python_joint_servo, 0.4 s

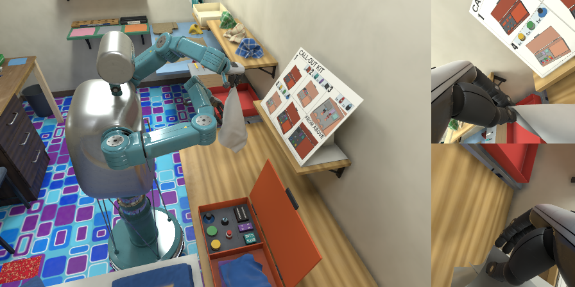R joints 98 -4 -85 90 50 -99 26, 498 52 239, 29 -58 -76, 69 68 -25, 25, tips 15 27 124, 21 67 125, 4 68 125. L joints 137 -12 -103 57 82 -108 73, 534 5 454, 5 39 -92, -91 -37 -20, 0, tips 15 -40 125, 22 -50 126, 6 -46 124. Torso joints 296. Base. Camera 234 -949 1012, 17 73 -66, 97 -23 0
right.servo_j([1.711, -0.067, -1.484, 1.563, 0.865, -1.730, 0.458])
right.gripper.move(0.025)
right.move_thumb(0.015, 0.027, 0.124)
right.move_index(0.021, 0.067, 0.125)
right.move_middle(0.004, 0.068, 0.125)
left.servo_j([2.396, -0.216, -1.790, 0.991, 1.423, -1.885, 1.270])
left.gripper.move(0.000)
left.move_thumb(0.015, -0.040, 0.125)
left.move_index(0.022, -0.050, 0.126)
left.move_middle(0.006, -0.046, 0.124)
torso.move(0.296)
base.move(0.000, 0.000, 0.000)

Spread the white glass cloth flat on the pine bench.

right.servo_j([1.712, -0.067, -1.484, 1.564, 0.866, -1.728, 0.459])
right.gripper.move(0.009)
right.move_thumb(0.016, 0.039, 0.122)
right.move_index(0.021, 0.058, 0.124)
right.move_middle(0.004, 0.060, 0.124)
left.move_thumb(0.019, -0.073, 0.110)
left.move_index(0.019, -0.029, 0.116)
left.move_middle(0.005, -0.038, 0.120)
